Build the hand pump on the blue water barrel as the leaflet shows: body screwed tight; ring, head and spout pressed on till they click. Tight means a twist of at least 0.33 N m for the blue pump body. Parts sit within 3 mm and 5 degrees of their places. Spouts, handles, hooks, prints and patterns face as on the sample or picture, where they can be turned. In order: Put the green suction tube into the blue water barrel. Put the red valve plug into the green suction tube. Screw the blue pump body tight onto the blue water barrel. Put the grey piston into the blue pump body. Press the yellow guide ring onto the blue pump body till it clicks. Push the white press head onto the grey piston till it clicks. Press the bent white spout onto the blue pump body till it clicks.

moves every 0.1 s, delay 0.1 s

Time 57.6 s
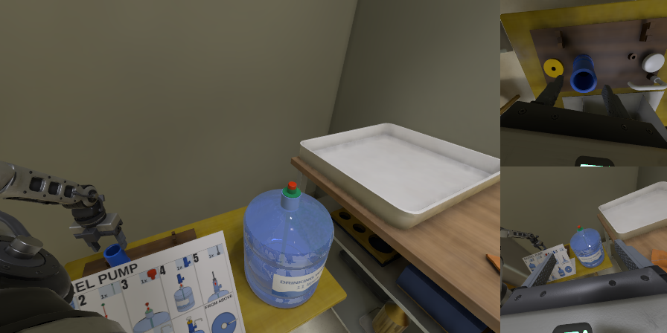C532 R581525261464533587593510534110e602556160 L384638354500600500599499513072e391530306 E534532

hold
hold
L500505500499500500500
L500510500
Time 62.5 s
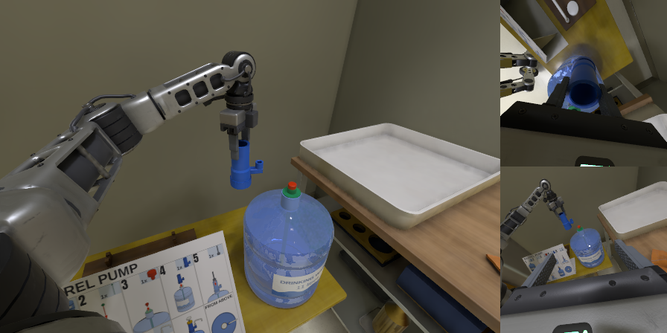C532 R581525261464533587593510534110e602555160 L494559374500600501541500591052e438525337 E534532

L543474482500493500500e532466500
L544478481500492500500e533471498
L543485479500491500500e532476496
L541492479500491500500e530484495
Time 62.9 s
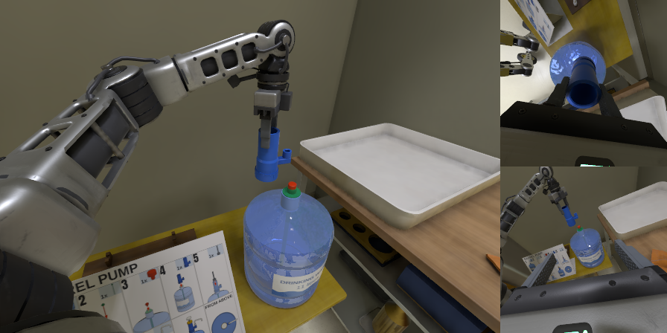C532 R581525261464533587593510534110e602556160 L513549366499600500529500596052e453512336 E534532

L531498485500492499500e523493497
L519501490500495499500
L508501496
hold
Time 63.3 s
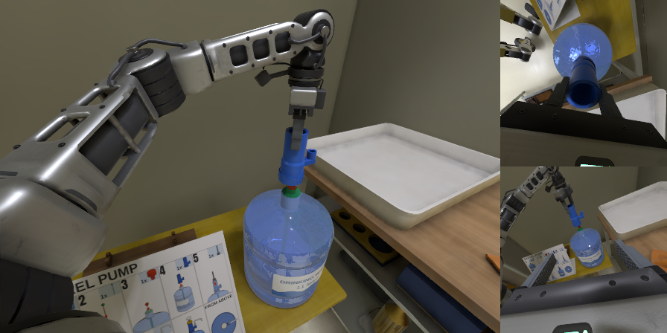C532 R581525261464533587593510534110e602555160 L525548360500600501520499598052e460510335 E534532

L500500500
hold
L500501500500499500500
L500505500
L500510500499499501500
